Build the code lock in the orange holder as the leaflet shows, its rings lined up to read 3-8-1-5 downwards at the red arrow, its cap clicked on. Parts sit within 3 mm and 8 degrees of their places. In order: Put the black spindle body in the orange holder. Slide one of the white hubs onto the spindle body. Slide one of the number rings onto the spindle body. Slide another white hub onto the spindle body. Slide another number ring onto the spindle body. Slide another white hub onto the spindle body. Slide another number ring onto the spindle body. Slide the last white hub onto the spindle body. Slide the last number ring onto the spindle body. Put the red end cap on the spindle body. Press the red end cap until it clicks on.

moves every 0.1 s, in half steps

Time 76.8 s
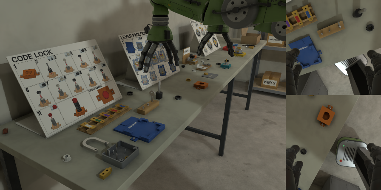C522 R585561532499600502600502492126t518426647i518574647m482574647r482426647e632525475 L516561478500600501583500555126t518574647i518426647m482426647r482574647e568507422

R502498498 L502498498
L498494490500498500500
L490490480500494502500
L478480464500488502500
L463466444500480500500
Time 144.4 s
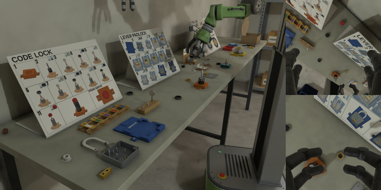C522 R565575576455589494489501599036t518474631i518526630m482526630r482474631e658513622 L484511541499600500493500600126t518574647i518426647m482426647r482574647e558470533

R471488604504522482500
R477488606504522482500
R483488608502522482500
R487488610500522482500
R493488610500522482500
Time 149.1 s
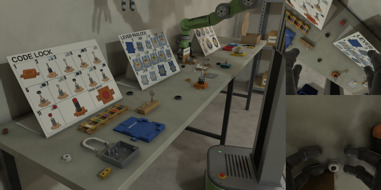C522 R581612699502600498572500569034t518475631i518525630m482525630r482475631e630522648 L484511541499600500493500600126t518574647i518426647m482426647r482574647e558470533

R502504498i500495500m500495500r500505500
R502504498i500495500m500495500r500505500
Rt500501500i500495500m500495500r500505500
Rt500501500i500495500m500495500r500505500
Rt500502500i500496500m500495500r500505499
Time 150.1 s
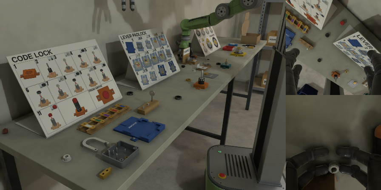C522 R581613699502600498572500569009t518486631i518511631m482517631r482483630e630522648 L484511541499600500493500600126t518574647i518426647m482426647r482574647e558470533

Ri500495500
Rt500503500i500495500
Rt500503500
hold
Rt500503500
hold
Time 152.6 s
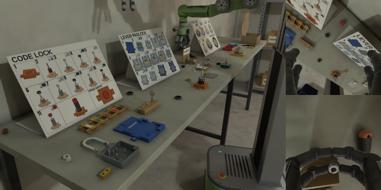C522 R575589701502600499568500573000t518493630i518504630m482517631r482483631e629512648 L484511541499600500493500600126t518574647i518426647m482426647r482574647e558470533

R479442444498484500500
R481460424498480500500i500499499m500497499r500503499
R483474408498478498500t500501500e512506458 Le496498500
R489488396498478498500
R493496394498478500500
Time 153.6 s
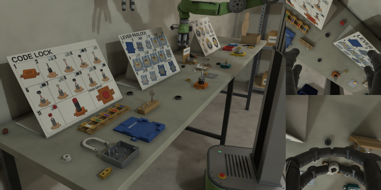C522 R569579654502600500537499593000t518492630i518505630m482517631r482483630e641511626 L484511541499600500493500600126t518574647i518426647m482426647r482574647e558470533

R505520394498480500500
R505520402498482500500
R505520414498484500500
R505516438498490500500
R506510462498494500500
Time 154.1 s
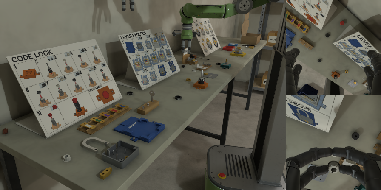C522 R569584627503600501521499598000t518492630i518505630m482517631r482483630e645513622 L484511541499600500493500600126t518574647i518426647m482426647r482574647e558470533

R504504482
hold
hold
hold
hold
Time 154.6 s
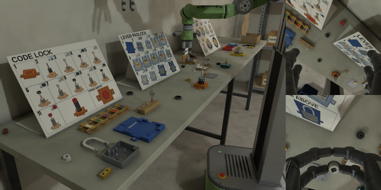C522 R570585625503600500520500598000t518492630i518505630m482517631r482483630e645513622 L484511541499600500493500600126t518574647i518426647m482426647r482574647e558470533

B497504500
B490513500
B481523500
B474532500
B468540501
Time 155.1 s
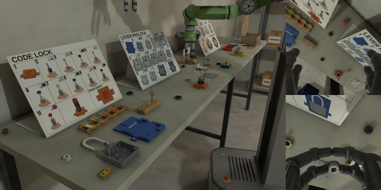C522 R574585616503600499520500598000t518492630i518505630m482517631r482483630e650513612 L488511533500600499493501600126t518574647i518426647m482426647r482574647e564470523

B463546501
B460549501
B460550500
B462548500
B465543500
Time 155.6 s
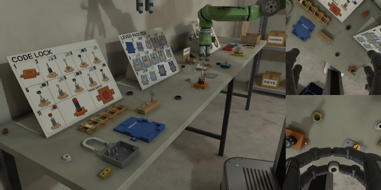C522 R588585584503600500520500598000t518492630i518505630m482517631r482483630e663513582 L503511500499600500493500600126t518574647i518426647m482426647r482574647e577470493

B470536501
B477528501
B485519500
hold
hold
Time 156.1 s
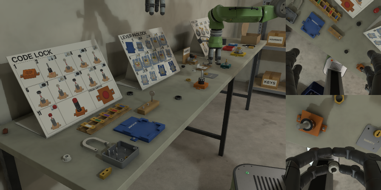C522 R596585569502600500519499598000t518492630i518505630m482517631r482483630e670513567 L511511484499600500493500600126t518574647i518426647m482426647r482574647e584470478

hold
hold
hold
hold
hold
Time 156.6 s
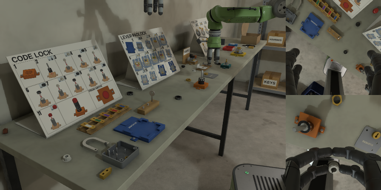C522 R595585571503600499520500598000t518492630i518505630m482517631r482483630e670513567 L509511487499600499493501600126t518574647i518426647m482426647r482574647e584470478

hold
hold
hold
hold
R502498500
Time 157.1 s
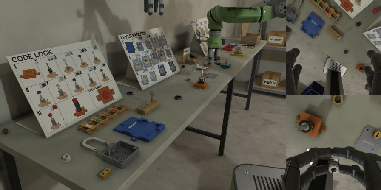C522 R595585570503600500519500598000t518492630i518505630m482517631r482483630e670513567 L509511486499600500493500600126t518574647i518426647m482426647r482574647e584470478

R494496492500498500500
R478496482500494500500
R454496466500490500500
R432496455500488500500
R423500451500486500500
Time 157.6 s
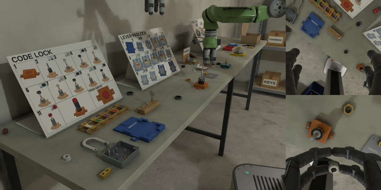C522 R586584563503600500513500599000t518492630i518505630m482517631r482483630e660513566 L510511486499600500493500600126t518574647i518426647m482426647r482574647e584470478

R428506455498486502500
R450512467498490502500
R474516480500492502500
R492516492
R500512498
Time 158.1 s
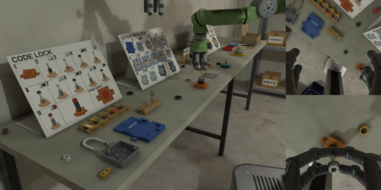C522 R573588556504600500504500600000t518492630i518505630m482517631r482483630e647513563 L509511486499600500493500600126t518574647i518426647m482426647r482574647e584470478

hold
hold
hold
hold
hold
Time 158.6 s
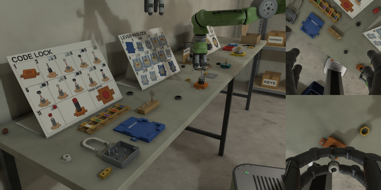C522 R573589556503600500504500600000t518492630i518505630m482517631r482483630e648513563 L509511486499600500493500600126t518574647i518426647m482426647r482574647e584470478

hold
hold
hold
hold
L504498500
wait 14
R504500500
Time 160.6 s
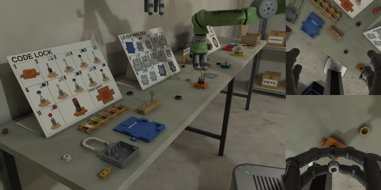C522 R573589556503600500504500600000t518492630i518505630m482517631r482483630e648513563 L510511486499600500493500600126t518574647i518426647m482426647r482574647e584470478

R506502500
R506502498
hold
hold
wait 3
R504500500500498500500
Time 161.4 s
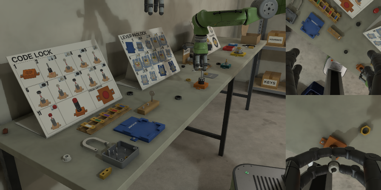C522 R574590555503600500504500600000t518492630i518505630m482517631r482483630e648514563 L510511486499600500493500600126t518574647i518426647m482426647r482574647e584470478

hold
R504502500
hold
R502504502
R502508502
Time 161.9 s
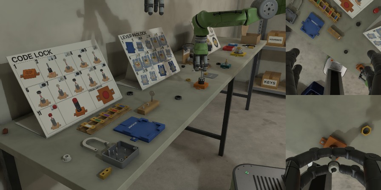C522 R574590555503600500504500600000t518492630i518505630m482517631r482483630e648514563 L510511485499600500493500600126t518574647i518426647m482426647r482574647e584470478

R504512500
R504516500
R502520500
R502524502
R504528502
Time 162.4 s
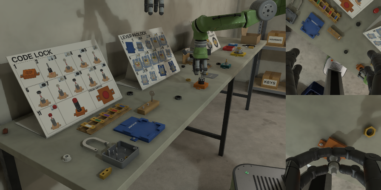C522 R574596555504600500504500600000t518492630i518505630m482517631r482483630e647516563 L510511485499600500493500600126t518574647i518426647m482426647r482574647e584470478

R502528500
R502520500
R502510500
R502506500
R504506500
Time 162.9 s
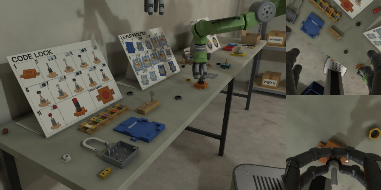C522 R574601555503600500504500600000t518492630i518505630m482517631r482483630e647518563 L510511486499600500493500600126t518574647i518426647m482426647r482574647e584470478

R504504502
hold
hold
hold
Rt500501499
Rt500498500i500501500m500498499r500501499
